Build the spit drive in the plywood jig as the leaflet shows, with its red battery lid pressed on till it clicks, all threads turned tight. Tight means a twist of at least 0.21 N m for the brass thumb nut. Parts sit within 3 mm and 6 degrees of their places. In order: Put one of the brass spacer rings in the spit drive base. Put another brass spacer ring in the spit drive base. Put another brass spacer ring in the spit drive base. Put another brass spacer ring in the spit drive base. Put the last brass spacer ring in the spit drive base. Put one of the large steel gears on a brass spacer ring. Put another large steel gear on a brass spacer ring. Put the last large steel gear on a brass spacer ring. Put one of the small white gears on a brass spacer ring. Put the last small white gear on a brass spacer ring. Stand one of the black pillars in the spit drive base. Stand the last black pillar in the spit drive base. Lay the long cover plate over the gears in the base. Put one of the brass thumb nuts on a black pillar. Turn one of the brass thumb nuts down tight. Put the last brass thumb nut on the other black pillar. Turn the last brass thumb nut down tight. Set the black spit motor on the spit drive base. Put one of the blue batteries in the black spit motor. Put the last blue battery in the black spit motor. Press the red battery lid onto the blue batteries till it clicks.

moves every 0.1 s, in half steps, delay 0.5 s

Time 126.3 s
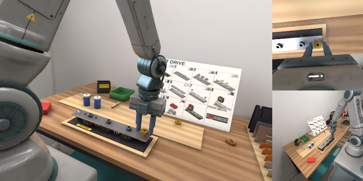C519 R516582373500600500594500465035e475451342

R500500500500388500500
R498500501500386500500
R500500500500386500500
R500500500500386500500
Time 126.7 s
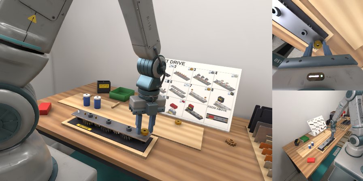C519 R516582373500600500591500542035e478451338

R500500500500394500500
R500500500500430500500
R500500500
R500500500500496500500
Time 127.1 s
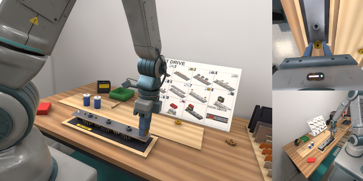C519 R515582373500600500534500594035e482452334

R500500500500500500484
R500500500
hold
hold
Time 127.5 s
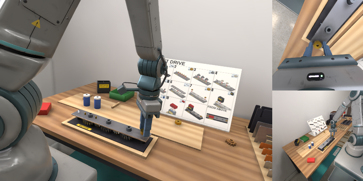C519 R516582373500600500475500597035e485452330

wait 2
R500500500500544500500
R500500500500588500500
R500500500500612500500
R500500500500614500500
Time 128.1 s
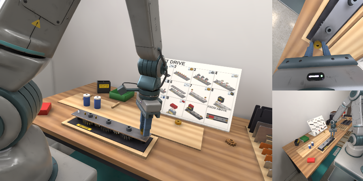C519 R516582373500600500475500597029e486452330

R500500500500614500500
R499500498500614500500
R499500498502614499500
R499498498502614499500
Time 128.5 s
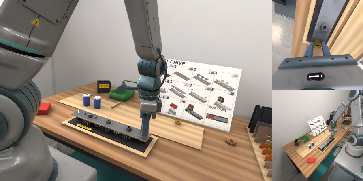C519 R516582373500600500512500599029e484452331

R499498498500614500500
R499498498500614500500
R498498496500614500500
R498498496500614500500
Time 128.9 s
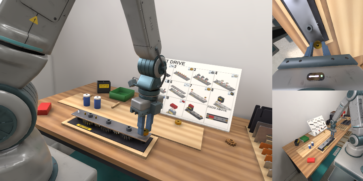C519 R516582374500600500579500562029e481451336

R498498496500614500500
R498498496501614502500
R498498496501614502500
R496498497500614500500
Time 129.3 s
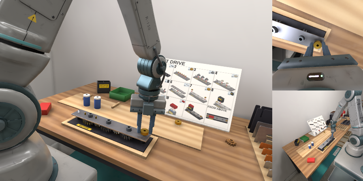C519 R516582374500600500600500498029e477451340

R496498497500614500500
R496498497501614502500
R496498497501614502500
R496498497501614502500
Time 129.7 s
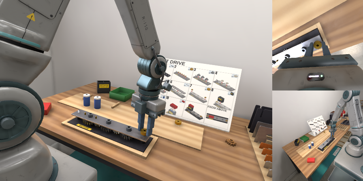C519 R516582374500600500561500421029e474451344

R496498497502612499500
R497498499502612499500
R497498499502614499500
R497498499501614502500
